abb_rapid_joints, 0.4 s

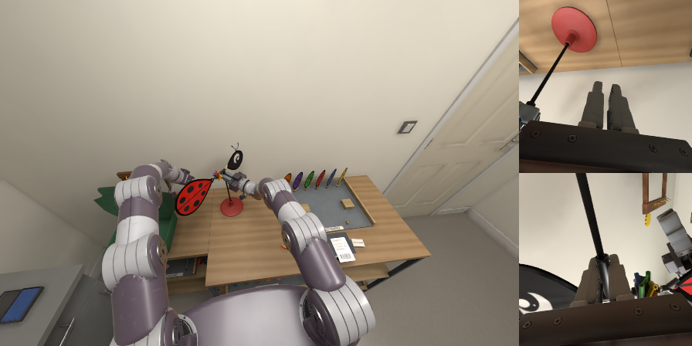R joints -10 78 8 58 -44 -63 23, 706 67 288, 67 74 1, -74 67 -1, 14. L joints 11 61 6 56 33 43 -60, 680 221 264, 37 -31 -88, 48 87 -11, 12. Torso joints 853. Base. Camera 26 -13 933, 71 -12 -69, -17 -99 0
T_ROB_R: MoveAbsJ [-10.2,77.8,8.1,58.3,-43.5,-63.1,23.2], vmax, fine, tool0;
T_ROB_R: g_MoveTo 14.1;
T_ROB_L: MoveAbsJ [10.6,61.5,6.0,55.7,33.3,42.7,-60.2], vmax, fine, tool0;
T_ROB_L: g_MoveTo 11.9;
Set_torso [852.8];
Set_base [0.0,0.0,0.0];

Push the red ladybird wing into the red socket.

T_ROB_R: MoveAbsJ [-10.1,77.6,8.3,58.7,-43.5,-63.3,23.1], vmax, fine, tool0;
T_ROB_R: g_MoveTo 36.1;
T_ROB_L: MoveAbsJ [10.6,61.3,6.0,55.8,33.3,42.7,-60.3], vmax, fine, tool0;
Set_base [0.0,-0.1,0.0];
